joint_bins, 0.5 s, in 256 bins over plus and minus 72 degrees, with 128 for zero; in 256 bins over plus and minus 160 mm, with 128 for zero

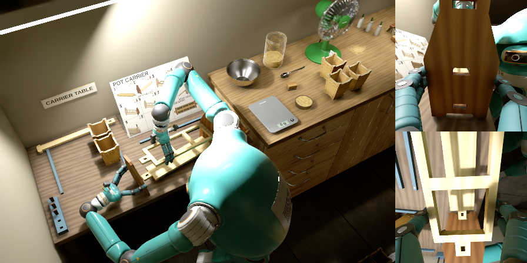R joints 118 69 -62 136 109 -89 -50, 345 -108 155, 6 10 -99, -82 57 1, 105, tips 0 -61 146, 12 61 147, -12 60 147. L joints 64 34 -29 78 142 -90 8, 428 12 102, -57 -81 12, -82 57 1, 119, tips 0 68 146, 12 -68 147, -12 -68 147. Torso joints 391. Base. Camera -124 805 1443, 20 -63 -75, -96 -28 -2

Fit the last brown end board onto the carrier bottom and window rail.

127 124 125 125 126 126 128 182 128 128 128 128 128 128 128 128 128 128 128 128 128 128 128 128 210 128 128 128 128 128 128 128 128 128 128 128 128 128
